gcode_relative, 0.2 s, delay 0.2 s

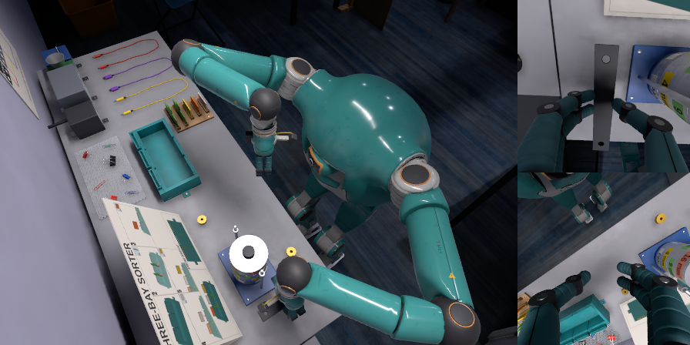R 320 -79 217, 0 -1 -100, 59 81 0, 37, tips 0 -27 146, 12 27 147, -12 27 147. L 477 232 90, 0 0 -100, -10 -100 0, 22, tips 0 19 145, 12 -20 146, -12 -20 146. Base. Camera 648 342 1007, -32 -43 -84, -81 59 0

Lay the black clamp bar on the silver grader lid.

T1 G91 G1 X0.0 Y0.0 Z0.0 A0.0 B0.0 C0.0 S37.3
T2 G91 G1 X-1.6 Y-8.5 Z32.4 A0.2 B0.2 C6.5 S7.6
